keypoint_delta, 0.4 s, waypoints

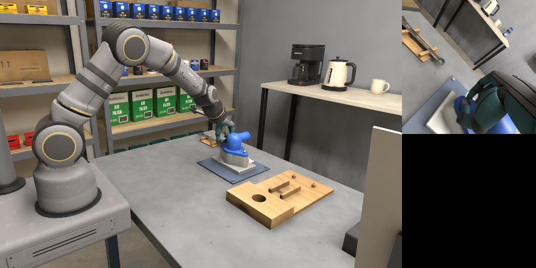R 93 372 937, -1 100 0, 80 1 60, 4, tips 14 26 90, 15 49 92, 6 36 57. Base. Camera 1266, 1 34 94, 100 -2 0

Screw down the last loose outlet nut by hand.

R500500500496500497503500502t495498500i506503500m500500503
